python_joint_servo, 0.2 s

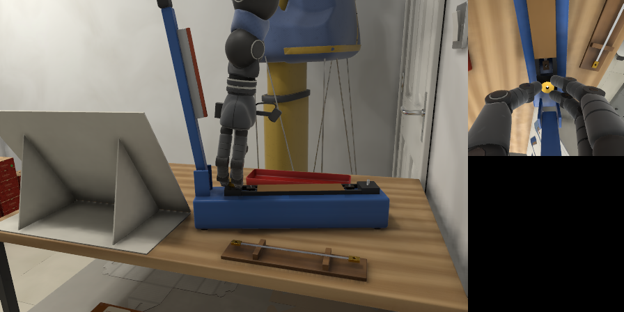R joints 31 103 -78 85 -50 11 144, 255 -1002 108, -12 -5 -99, 40 -92 0, 14, tips 0 -19 176, 15 17 177, -15 17 177. Torso joints 910. Base. Camera 694 -1597 356, -57 78 -27, 81 58 -4
arm.servo_j([0.534, 1.806, -1.359, 1.481, -0.877, 0.184, 2.522])
arm.gripper.move(0.014)
arm.move_thumb(0.000, -0.019, 0.176)
arm.move_index(0.015, 0.017, 0.177)
arm.move_middle(-0.015, 0.017, 0.177)
torso.move(0.910)
base.move(0.000, 0.000, 0.000)

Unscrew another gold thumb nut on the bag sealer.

arm.servo_j([0.479, 1.832, -1.351, 1.527, -0.792, 0.150, 2.162])
arm.gripper.move(0.000)
arm.move_thumb(0.000, -0.008, 0.171)
arm.move_index(0.015, 0.010, 0.175)
arm.move_middle(-0.015, 0.010, 0.175)
